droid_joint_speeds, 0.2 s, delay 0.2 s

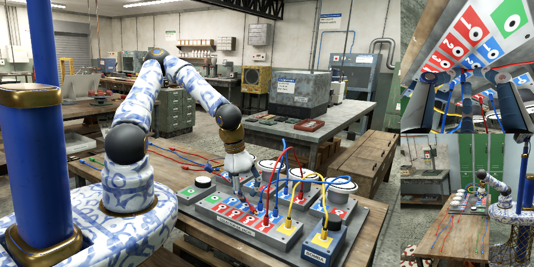R joints -37 53 -90 141 79 54 -120, 340 -205 952, 19 -18 -97, 95 28 13, 28, tips 0 -22 146, 19 11 146, -19 11 146. Torso joints 570. Base. Camera -371 -610 1363, 74 62 -26, 64 -76 3

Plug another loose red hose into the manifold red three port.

[0.16, 0.04, 0.04, -0.05, 0.07, 0.04, -0.11, 0.89, 0.000, 0.013, 0.000, -0.011, -0.011, 0.000, 0.007, -0.005, 0.000, 0.008, 0.000, 0.000, 0.00]
